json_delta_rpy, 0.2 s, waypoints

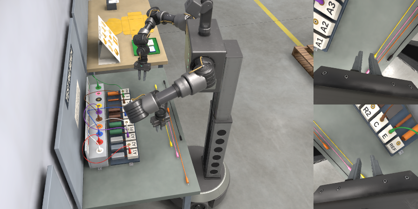R 421 -257 182, 8 24 -97, 96 -29 1, 26. L 298 191 134, 5 -9 -99, -88 -47 -1, 18. Base. Camera 290 1429 1494, 1 -73 -68, -100 0 -2

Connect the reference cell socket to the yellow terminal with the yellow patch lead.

{"right": {"position": {"x": -31.4, "y": -37.9, "z": -17.5}, "rotation": {"roll": -8.9, "pitch": 2.7, "yaw": 7.5}}, "left": {"position": {"x": -26.1, "y": 4.7, "z": -9.2}, "rotation": {"roll": 8.5, "pitch": 4.5, "yaw": -6.2}}}
